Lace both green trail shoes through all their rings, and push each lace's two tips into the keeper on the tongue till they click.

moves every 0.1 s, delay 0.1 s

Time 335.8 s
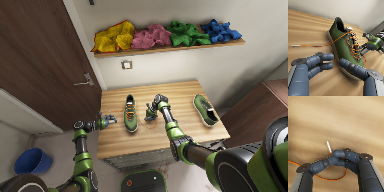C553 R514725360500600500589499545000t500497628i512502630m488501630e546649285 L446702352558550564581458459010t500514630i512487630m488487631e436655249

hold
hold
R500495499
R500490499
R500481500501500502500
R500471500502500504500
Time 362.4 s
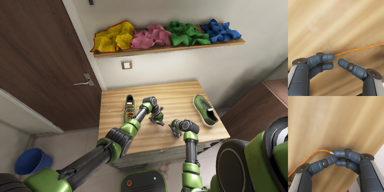C553 R556722331500600500560500420000t500496628i512504630m488505630e548654233 L523720349500600500580500440007t500513630i512488630m488488630e470634287

hold
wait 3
L499503499
L498507499
L498511500
L498511500
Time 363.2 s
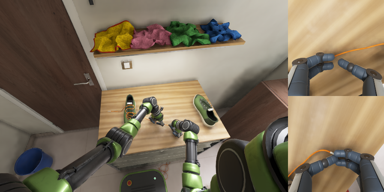C553 R556722331500600500560500420000t500496628i512504630m488505630e548654233 L523721349500600500579500439007t500513630i512488630m488488630e471634288

L499508500
hold
hold
hold
hold
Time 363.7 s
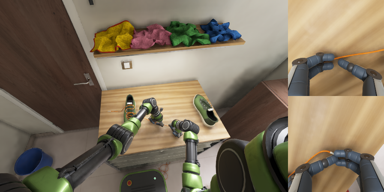C553 R556722331500600500560500420000t500496628i512504630m488505630e548654233 L523724350500600500580500439007t500513630i512488630m488488630e472632291

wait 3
Lt500495499i500504500m500504500
Lm500505500
Lt500495500i500505500
Lt500495500i500505500m500505500
Lt500496500i500505500m500505500
Lt500495500i500505500m500505500
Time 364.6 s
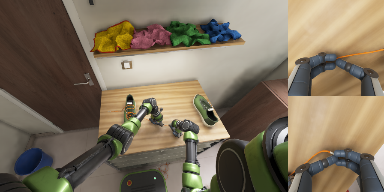C553 R556722331500600500560500420000t500496628i512504630m488505630e548654233 L523724350500600500580500439000t500507629i512493630m488493630e472632291

Lt500495500i500505500m500505500
Lt500498499i500502499m500502499
Lt500494496i500505497m500505497
Lt500491493i500507495m500508495
Li500508496
Li500507496
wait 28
R502499497
R505499496
R505499496
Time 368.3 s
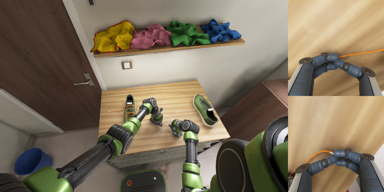C553 R557722331500600500560500420000t500496628i512504630m488505630e548654233 L523724350500600500580500439000t500503629i512497631m488498630e472632291

hold
hold
hold
R500500499t500502499i500497498m500498499
hold
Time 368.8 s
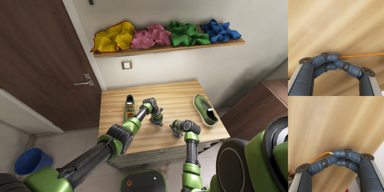C553 R558722330500600500560500420000t500496628i512504630m488505630e547654233 L523724350500600500580500439000t500503629i512497631m488498630e472632291

Rt500503498i500496497m500497498
hold
Rt500504497i500495497m500497498
hold
Rt500505497i500494497m500496498
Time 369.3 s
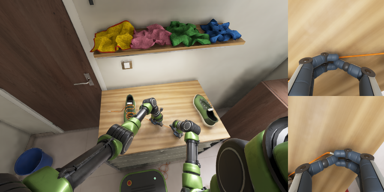C553 R558722330500600500560500420000t500496628i512504630m488504629e547654233 L523724350500600500580500439000t500503629i512497631m488498630e472632291

hold
Rt500506496i500493496m500496498
hold
hold
Rt500507496m500496498
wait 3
R500499499501495500500
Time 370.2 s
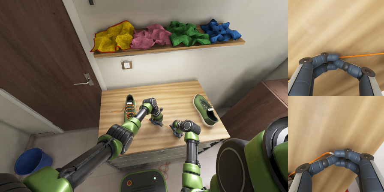C553 R558722330500600500560500420000t500496628i512504630m488503629e547654233 L523724350500600500580500439000t500503629i512497631m488498630e472632291

R501499500501488500500
R502499500500479500500
R503499501500472500500
R503499501500468500500t500506497i500494497m500497498
R503499501500466500500
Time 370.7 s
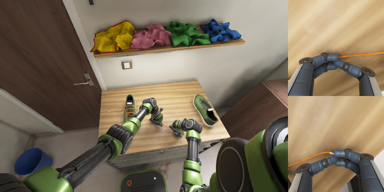C553 R559722331500600500577500437000t500496628i512504630m488503629e547655236 L523724350500600500580500439000t500503629i512497631m488498630e472632291

R503499501500464500500
R503499501500464500500t500504497i500495497m500498499
R503498502500464500500 L499499498
R503499501499466500500
R502498501499470500500t500506496i500493496m500496497
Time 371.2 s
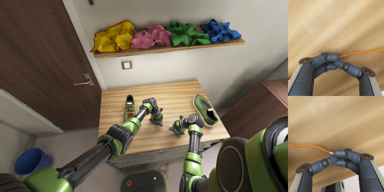C553 R560722331501600501598500481000t500496628i512504631m488503630e550656245 L523724349500600500580500439000t500503629i512497631m488498630e472632290

R501499500499476500500t500503498i500495498m500498499
R500499500500485500500t500502499i500496498m500499499
R500499500
hold
hold
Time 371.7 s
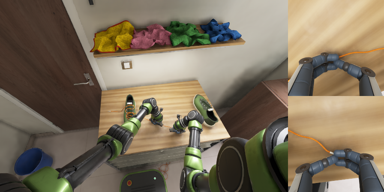C553 R561722332500600501600500508000t500496628i512504631m488504630e552656251 L523724349500600500580500439000t500503629i512497631m488498630e472632290

hold
hold
hold
hold
hold
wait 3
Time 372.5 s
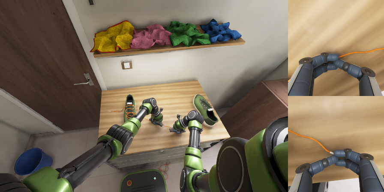C553 R561722332500600500600500508000t500496628i512504631m488504630e552656251 L523724349500600500580500439000t500503629i512497631m488498630e472632290

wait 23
Lt500495496i500504497m500504497
Lt500503499i500497499m500496499
Lt500510500i500490500m500489500
Lt500512500i500489500m500489500
Lt500509501
hold
hold
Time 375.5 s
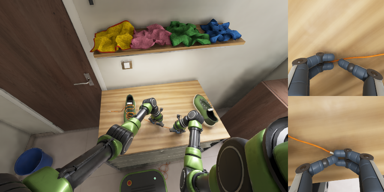C553 R561722332500600500600500508000t500496628i512504631m488504630e552656251 L523724349500600500580500439010t500514629i512487630m488487630e472632290

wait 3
L499494499
L499488499
L499483499
L499479498
L494475492501499499500
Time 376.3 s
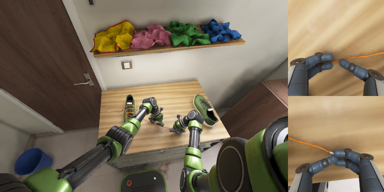C553 R561722332500600500600500508000t500496628i512504631m488504630e552656251 L523721349500600500580500439012t500515629i512486630m488486630e471633289

L487470482503498498500
L478464470505497496500
L471460460507496495500
L464457453508495493500
L459455450509495492500
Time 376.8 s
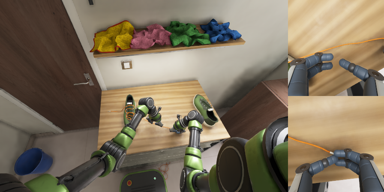C553 R561722332500600500600500508000t500496628i512504631m488504630e552656251 L517709342503600505581500442012t500515629i512486630m488486630e462646273

L452457453511494490500
L443463459513493487500
L433472468514491484500
L425481478516490482500
L421489486517490481500
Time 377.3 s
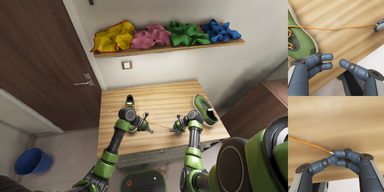C553 R561722332500600500600500508000t500496628i512504631m488504630e552656252 L498693326518596522586496449012t500515629i512486630m488486630e445656243

L420494492517490480500
L421498500517490479500
L425504511517490478500
L432510525517490478500
L442517539515491479500
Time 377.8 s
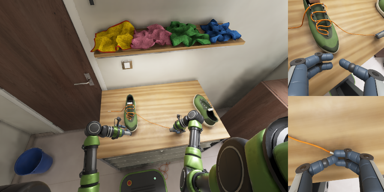C553 R561722332500600501600500508000t500496628i512504631m488504630e552656252 L467691325539580545589480458012t500515629i512486630m488486630e445655223

L451521548514492481500
L459524553512493482500
L466522550510494485500
L474518542508496488500
L482512529506497492500
